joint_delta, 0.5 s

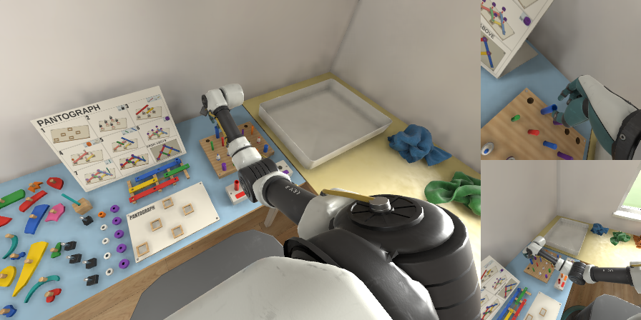R joints 41 4 65 10 -68 -12, 655 -244 111, 0 0 -100, 98 17 0, 14, tips 15 27 125, 16 68 126, 7 44 74, -10 40 66, -22 39 60. Torso joints 361. Base. Head -29 54. Camera 70 -39 702, 50 -28 -82, -48 -88 1

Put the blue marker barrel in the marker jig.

R497501505501498500499t500500500i500500500m500500500r500500500l500500500 B500500500 E500500
